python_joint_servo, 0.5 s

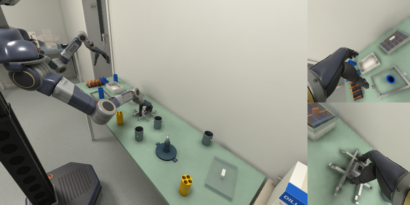R joints 31 55 -80 59 35 -48 36, 650 -179 18, -1 0 -100, 100 3 -1, 69, tips 15 5 127, 23 91 128, 6 87 125, -10 40 63, -21 39 57. L joints 48 61 -43 96 43 -98 15, 546 302 292, 0 0 -100, -100 0 0, 96, tips 15 12 123, 21 -106 124, 4 -106 125, -13 -107 122, -28 -104 102. Torso joints 641. Base. Camera 100 -908 657, 56 65 -51, 77 -63 5
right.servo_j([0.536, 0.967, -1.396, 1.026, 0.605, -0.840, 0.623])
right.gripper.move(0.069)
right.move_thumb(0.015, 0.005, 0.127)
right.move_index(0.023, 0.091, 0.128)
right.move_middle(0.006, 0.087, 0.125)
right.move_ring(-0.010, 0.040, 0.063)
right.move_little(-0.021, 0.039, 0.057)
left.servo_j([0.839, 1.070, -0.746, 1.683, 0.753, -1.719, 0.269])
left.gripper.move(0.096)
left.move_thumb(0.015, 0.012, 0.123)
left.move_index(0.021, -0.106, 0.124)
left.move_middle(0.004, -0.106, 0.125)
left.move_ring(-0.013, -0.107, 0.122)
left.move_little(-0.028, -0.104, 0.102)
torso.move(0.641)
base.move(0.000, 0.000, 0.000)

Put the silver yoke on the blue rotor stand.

right.servo_j([0.558, 1.004, -1.371, 1.103, 0.624, -0.923, 0.618])
right.gripper.move(0.053)
right.move_thumb(0.016, 0.030, 0.125)
right.move_index(0.023, 0.085, 0.129)
right.move_middle(0.006, 0.072, 0.123)
right.move_ring(-0.010, 0.040, 0.059)
right.move_little(-0.021, 0.040, 0.053)
left.servo_j([0.840, 1.069, -0.745, 1.686, 0.754, -1.720, 0.269])
